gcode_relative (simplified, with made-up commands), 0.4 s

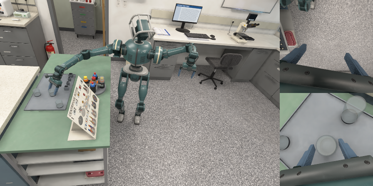R 573 -675 47, 46 -26 -85, -47 -88 1, 68. L 335 473 285, 0 0 -100, 0 100 0, 110. Base. Camera 1545 81 1034, -76 1 -65, -10 99 13

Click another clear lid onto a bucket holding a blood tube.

T1 G91 G1 X-0.3 Y-0.7 Z0.3 A0.2 B-0.1 C0.0 S25.2
